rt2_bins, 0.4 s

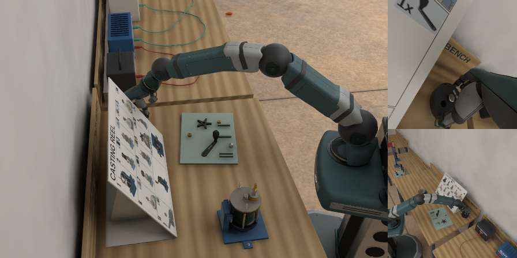R 800 -11 34, 0 0 -100, 100 -4 0, 53, tips 15 1 125, 15 93 126, 6 44 71. Base. Camera 339 1039 969, 17 -73 -66, -97 -23 0

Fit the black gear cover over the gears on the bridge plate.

0 109 139 189 128 128 132 155 128 128 128 128 128 128 128 128 125 128 128 128
